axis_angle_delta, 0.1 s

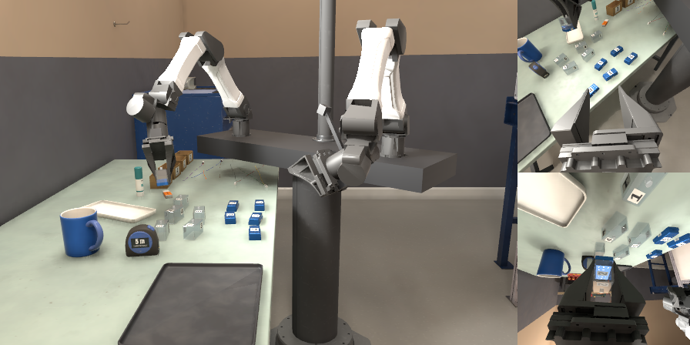R 538 -139 110, 36 54 -76, -78 62 7, 29. L 406 227 175, 5 -84 -55, -100 -2 -6, 51. Camera 1265 873 428, -72 -65 -24, -67 74 -2

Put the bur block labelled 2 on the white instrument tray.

right position: 1.8 -4.1 -0.5; rotation: -0.29 0.29 -0.91 10.0; gripper: 1.9
